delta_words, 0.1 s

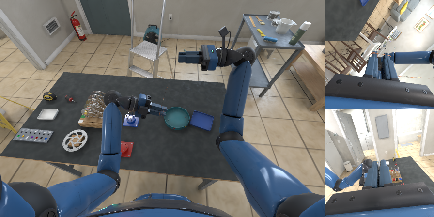R 70 322 473, -100 4 6, 6 0 100, 8. L 4 536 377, 94 35 -3, 32 -85 41, 15. Base. Camera 1642, 0 81 59, 100 0 0

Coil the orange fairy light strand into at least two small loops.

R down 1 near 1 tipaway 0 close 8 L right 0 tipaway 0 open 1 B500500500
